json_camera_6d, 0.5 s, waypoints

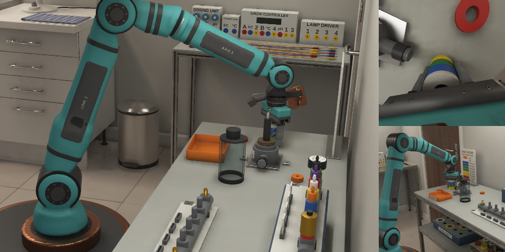R 279 43 2091, -2 94 34, -39 -32 86, 55. Camera 767, 2 -94 -34
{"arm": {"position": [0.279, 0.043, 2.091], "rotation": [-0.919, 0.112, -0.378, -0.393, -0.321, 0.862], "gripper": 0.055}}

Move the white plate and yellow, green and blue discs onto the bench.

{"arm": {"position": [0.279, 0.045, 2.092], "rotation": [-0.919, 0.113, -0.378, -0.393, -0.320, 0.862], "gripper": 0.074}}
